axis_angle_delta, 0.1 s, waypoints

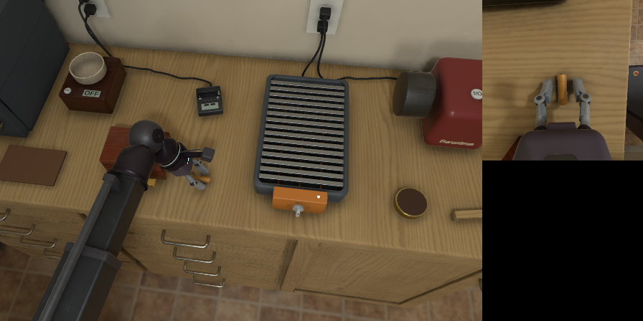R 235 732 16, 49 0 -87, 0 -100 1, 32. Camera 407 356 852, -9 46 -88, 99 14 -3

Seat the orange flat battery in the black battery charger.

position: 0.0 0.0 0.0; rotation: 0.45 -0.88 0.12 0.3; gripper: 0.0
